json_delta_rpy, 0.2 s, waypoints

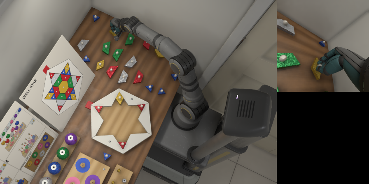R 570 -215 37, 1 0 -100, 87 -50 1, 5, tips 13 28 104, 20 45 105, 5 46 105. Base. Camera 221 591 1461, 6 -37 -93, -90 -43 11

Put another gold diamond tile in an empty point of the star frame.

{"arm": {"position": {"x": -1.2, "y": 1.9, "z": 22.7}, "rotation": {"roll": 0.0, "pitch": 0.0, "yaw": -0.1}, "grip": 0.00, "thumb": {"thumb_x": 0.0, "thumb_y": 6.9, "thumb_z": -1.9}, "index": {"index_x": -0.8, "index_y": -3.4, "index_z": -1.2}, "middle": {"middle_x": 0.3, "middle_y": -4.4, "middle_z": -2.0}}}
